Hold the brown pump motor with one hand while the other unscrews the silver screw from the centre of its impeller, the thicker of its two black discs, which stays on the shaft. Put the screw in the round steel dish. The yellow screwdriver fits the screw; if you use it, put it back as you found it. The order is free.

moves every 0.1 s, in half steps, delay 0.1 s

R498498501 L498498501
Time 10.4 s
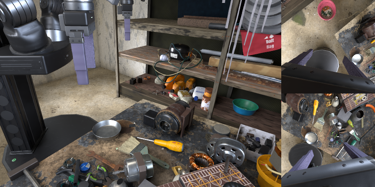C527 R464547359500600500510500401110e397439391 L481543482500600500510500401110e416442525

R498502501 L498504501
R498516501e500518500 L498516501e500518500
R497532502e498536501 L497532502e498536501
R497544502e500544500 L497544502e500544500
R498550501e503542498 L498550501e504544500
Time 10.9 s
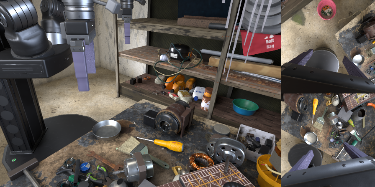C527 R464552359500600500510500401110e397442391 L481549482500600500510500401110e416446525

R498546501e503542498 L498548501e504542500
R498540501e500540500 L499542503e500540500
R498534501e498540501 L499536503e498538501
R499536503e500540500 L498536501e498540501
R498534501e498540501 L498534501e498540501
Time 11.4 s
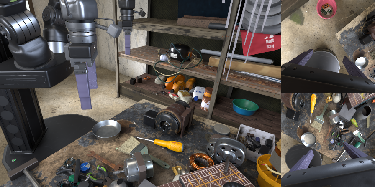C527 R464564359500600500510500401110e398454391 L481560482500600500510500401110e417458525

R498524501e495536503 L498524501e496536500
hold
hold
hold
hold
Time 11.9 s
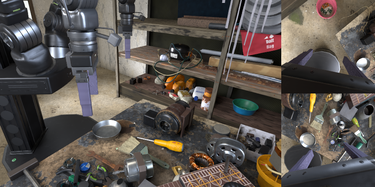C527 R464569359500600500510500401110e397461391 L481565482500600500510500401110e416465525

hold
R506502501500502500500 L502504492501508497500
R513506501500504500495 L507508481503518493500
R518508503499504498500 L516512469505528490500
R524510504499506498492 L520514461506536487500
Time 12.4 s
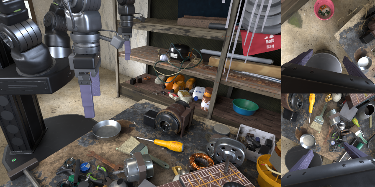C527 R466570359500600500508500400110e399462391 L483567479503600502501502400110e417465524

R529512505499508498500 L522516456508540486500
R534516505499508498487 L525518451508544483500
R540518503501510497500 L524520449508546483500
R545518504501512497494 L524518449508546483500
R548520505499512498500 L526518448508546483500
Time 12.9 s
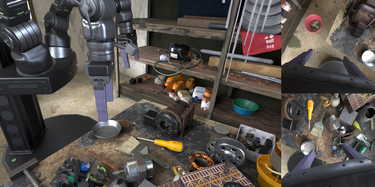C527 R476575359501600500500500400093e406465388 L490572465519598505461512409110e421468516

R549522507499512498495 L526518448508544483500
R551522506499512498500 L524518449508544483500
R550522504499512498494 L525518446507546481500
R550522504501512497500 L525518446507546481500
R551522506500512496495 L525516446508546483500
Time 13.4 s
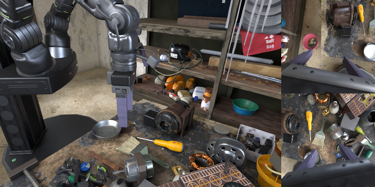C527 R490582360501600500488500401080e418471385 L497578450536593500429527435110e424472507

R551522506498514497500 L524516444508544483500
R550522504499514498494 L523518447508544483500
R550522504501512497500 L523516447508546483500
R548520505500510496496 L522516446506546484500
R544518505498510497500 L522516446506546484500
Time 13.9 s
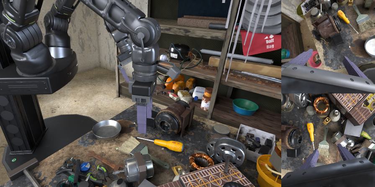C527 R504588360503600499477500403069e430480384 L503583436547588491415542469110e428477499

R541518505499510498496 L524518444508544483500
R538516504499510498500 L525522442508544483500
R534514502499510498500 L524526437506546484500
R530512502499508498500 L528532435506544484500
R527510504501506497495 L528536432506542484500
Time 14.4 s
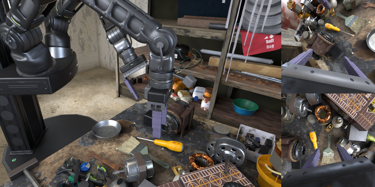C527 R515593361504600498467500406061e439489385 L509589419552582475417555511110e432486493

R521508503501506497500 L524534437506540484500
R518508503499504498500 L520528449505534485500
R515506502499504498500 L516522459502526489500
R511504502 L514516470502520492500
R506500501 L506508484
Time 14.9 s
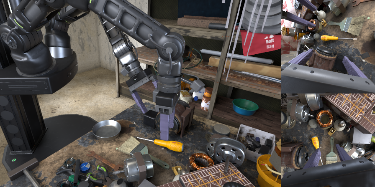C527 R522596361505600498462500407056e444494386 L516599402551577462435564542110e439500487

hold
hold
hold
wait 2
R497496502
L498496504
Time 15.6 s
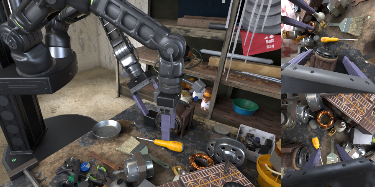C527 R522597361505600498462500407056e444495386 L516600401551576460437565544110e440503486

hold
hold
hold
L506510494
L513520487
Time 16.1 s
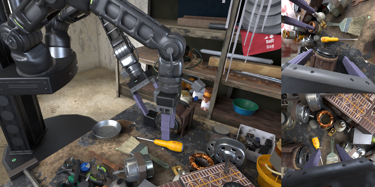C527 R522596361505600498462500407056e444495386 L517599401551576460437565544110e440502487

L518528484
L521532482
L523534483
L521532484
L519528485
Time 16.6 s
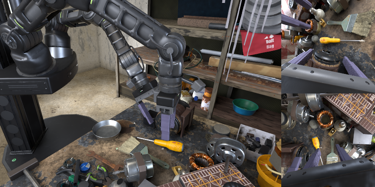C527 R522596361505600498462500407056e444495386 L523609396551577461437564544110e442516483

L517524489
L514516491
L509512492
L503506498
L500500500
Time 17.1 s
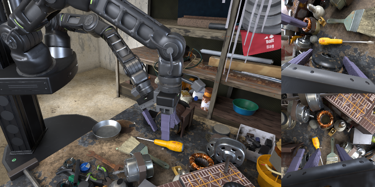C527 R522596361505600498462500407056e444495386 L526615392551577461437564544110e442529480

hold
L497498502500500500460
L497498502500500500460
L498498501500500500460
hold
L498496501500500500460
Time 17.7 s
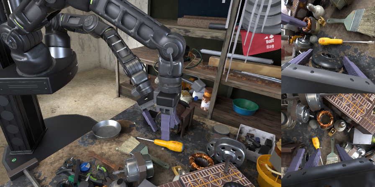C527 R522596361505600498462500407056e444495386 L527615392551577461437564544105e442530480

L498500501500502500490
R498496501 L498500501500502500490
L498500501502502499490
hold
hold
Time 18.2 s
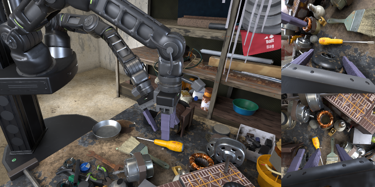C527 R522596361505600498462500407056e444495386 L527614393551577460437564543103e442530480

L497500502
L488500508
R499500503 L477500517
R505504511 L468500525
R510512520 L467500530
R514520526 L468500532
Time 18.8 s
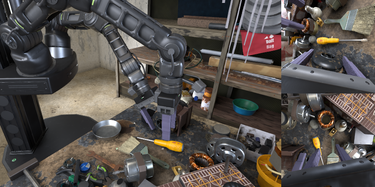C527 R523598363505600498462500407056e445495386 L523614395551576459439565545103e443523482

R518524531500500500497 L468500532e490456504
R520526535 L467500530
R520526535 L469500529
R519522530 L473500524499494503500
R515520528 L476500522
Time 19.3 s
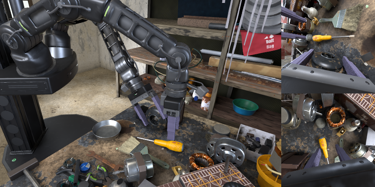C527 R529605371504600498462500407053e450501390 L516614402551576459440565546103e439510481

R512516523 L482500516
R509512518
R504504510
R500500504
R498498501
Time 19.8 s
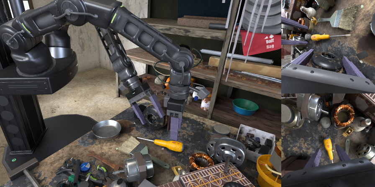C527 R532609375505600498462500407053e453505392 L514614404551576459439565546103e436506478

hold
R498500501
R498514501
R498530501 L494498506499496503500
R498542501 L496498505
R498548501499500498497 L496498505500498500500
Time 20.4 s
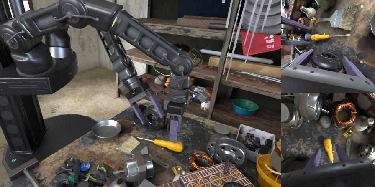C527 R532612375505600498462500407053e454508392 L514614404551576459439565546103e436506478

R498544501 L498498504
R498538501 L497496502500500500500
R497530499
R497522499
R498512501
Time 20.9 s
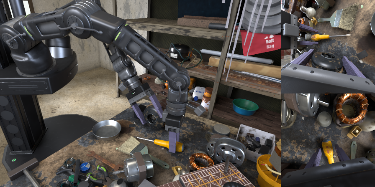C527 R532625375505600498462500407050e456515392 L514614404551576459439565546103e436507479

hold
hold
R498496501500500500460
R498496501500500500460
R497498502500500500460
hold
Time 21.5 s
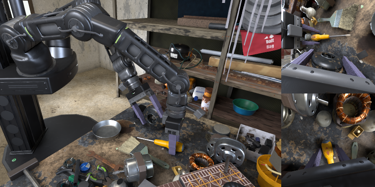C527 R532626375505600498462500407050e456517392 L514614404551576459439565546103e436507479

R498496501500500500460
R498496501500500500462
R498498501
hold
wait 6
R498474501
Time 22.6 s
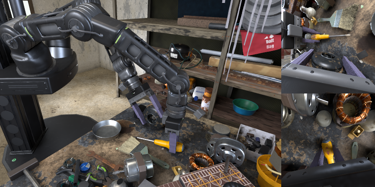C527 R532626375505600498462500407031e456517392 L514614404551576459439565546103e437507479

R496452498500504500500
R490434480500516500500
R481428462501528502500
R472434449503540501500
R465448444503548501500
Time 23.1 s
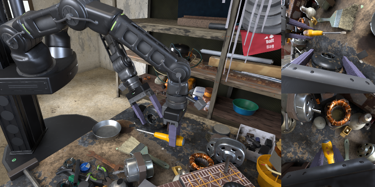C527 R530614371505600498452500413031e453508391 L514614404551576459439565546103e437507479

R457460447503550501500
R452470455503550501500
R449474457504550502500
R450474458504550502500
R448480467503550501500
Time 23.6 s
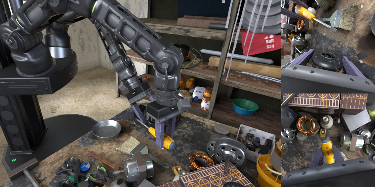C527 R518604357503600499417502445031e446497386 L514614404551576459439565546103e437507479

R447486477503550501500e474470488
R444490490503550501500e473470491
R442496499503550501500
R441500504504548502500
R442500506504548502500
